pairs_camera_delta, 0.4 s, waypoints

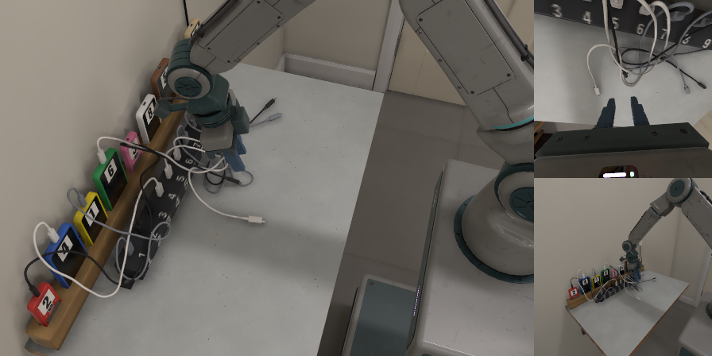R -52 -38 998, 27 56 78, 4 -82 57, 27. Base. Camera 891, -1 -58 -81

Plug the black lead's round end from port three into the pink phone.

position x=-2 y=+12 z=+37 rotation rx=-0.7 ry=+4.6 rz=-6.8 | base forward=+0 left=+0 turn_left=+0.0
